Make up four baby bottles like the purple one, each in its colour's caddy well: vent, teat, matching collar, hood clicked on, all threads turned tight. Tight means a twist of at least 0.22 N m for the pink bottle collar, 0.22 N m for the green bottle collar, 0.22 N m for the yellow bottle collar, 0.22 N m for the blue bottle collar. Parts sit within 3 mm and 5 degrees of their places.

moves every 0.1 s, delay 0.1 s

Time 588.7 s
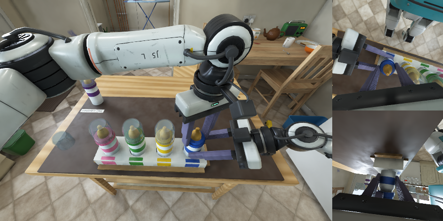C547 R520597300414547517480500402053e634543244 L522585300500600500405500469055e447527300 E500546

L500500500501556500500
L501501500500555500500
L500501500500547500500
L500501499500540500500
R499500499500498500494 L500501500500536500500
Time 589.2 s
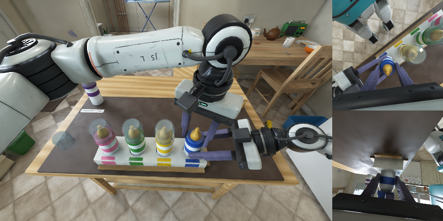C547 R520597300414547518480500402053e635543244 L522585300501600500419500558054e447529300 E500546

L501501500500534500500
L501501500500534500500
L500501500500533500500
L500501500500522500500
hold
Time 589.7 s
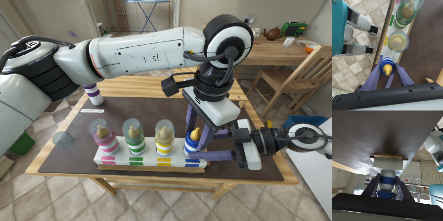C547 R520597300413547517481500402053e634543244 L522585300500600500466500594054e447530300 E500546

R499500500
hold
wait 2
R499500500500499500514 L500501500499500500512
hold
hold
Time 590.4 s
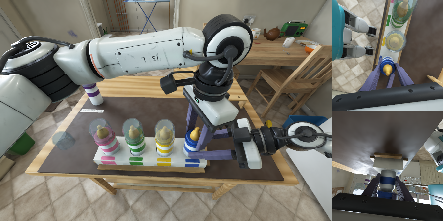C547 R520597300413547516481500402052e634543244 L522585300500600500467500595054e448530300 E500546

hold
hold
L500500500500500500500
R504498499 L500493500500498500500
R511495498 L499482500500495500500
